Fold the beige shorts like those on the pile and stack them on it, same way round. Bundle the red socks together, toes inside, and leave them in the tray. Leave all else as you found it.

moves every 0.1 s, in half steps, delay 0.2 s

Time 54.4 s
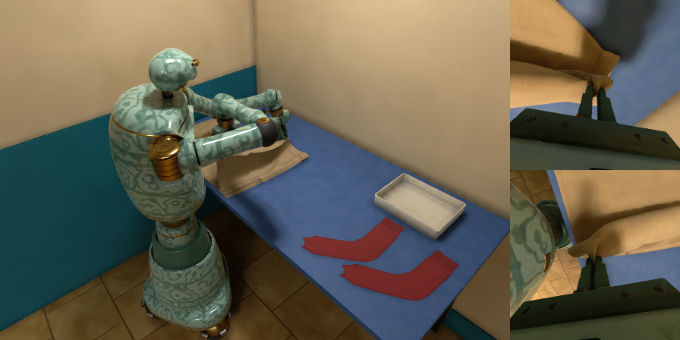C537 R465701547500600500576500565005e503642486 L528726610529595488574486566010e444694630

L501498498
R501500496 L504498495 B499501501
R505500491500502500500 L508498488500502500500 B498503503
R509498486 L512500483 B498505505
R511498485500502500500 L515500477500502500500 B497506506
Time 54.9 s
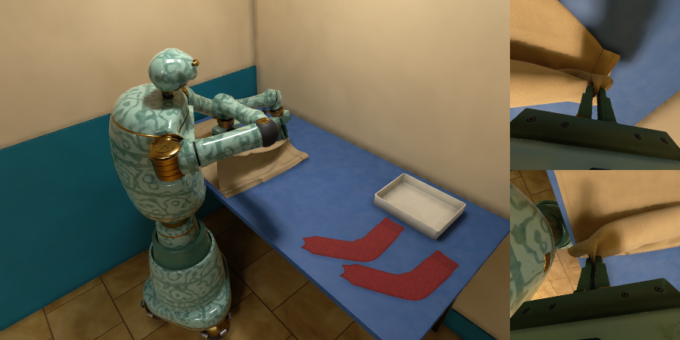C537 R465701547500600500576500565005e503642486 L528726610529595488574486566010e444694630

R515500479500502500500 L523498473501502498500 B496507508
R516500474500504500500 L525498468501504498500 B495509510
R517498472500504500500 L528498463500504500500 B494510511
R520498470498506499500 L531498459500506500500 B493511512
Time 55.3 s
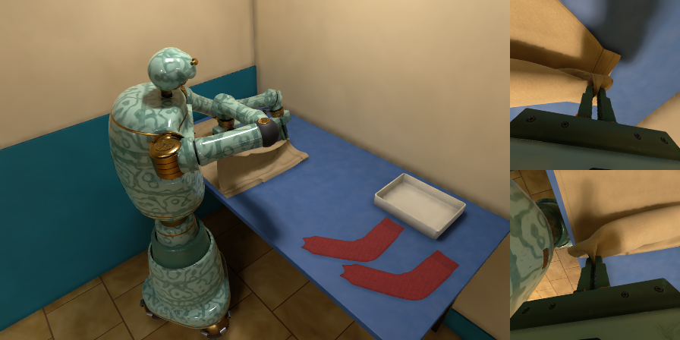C537 R465701547500600500576500565005e504642486 L529726610529595488574486566010e444694630

R523498465498506499500 L535498454501506498500 B493512513
R524500463500506500500 L536498450501506498500 B492513514
R526500462500506500500 L539500449500506500500 B492514515
R527498460498506499500 L539498447500506500500 B492514515
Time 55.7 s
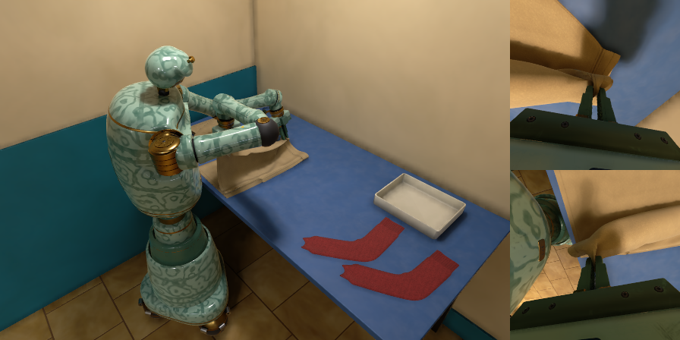C537 R465701547500600500576500564005e503642486 L528726610529595488574486566010e444694630

R527498460498506499500e508504452 L542498446501506498500 B491514516
R527500460500506500500 L542498446501506498500 B491514516
R526500458500506500500 L540496443501506498500 B491515516
R527498460500506500500 L540498445500506500500 B492515515
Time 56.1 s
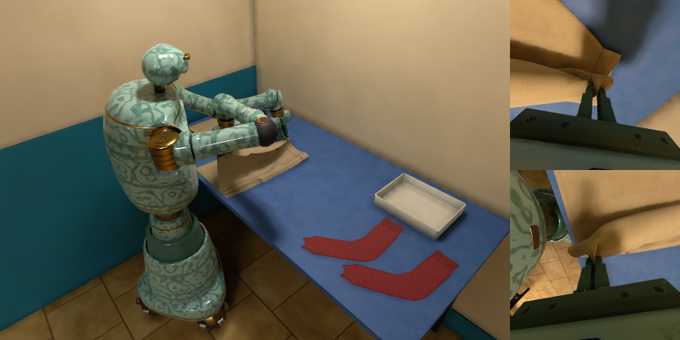C537 R465701547500600500576500565005e502642485 L528726609528595487574486566010e443691628

R526498462500506500500 L539500449500506500500 B492514515
R524498463500506500500 L538498451501506498500 B492513515
R522500463498506499500 L536498452501504498500 B492513514
R521500467498506499500 L532498456501504498500 B493512513
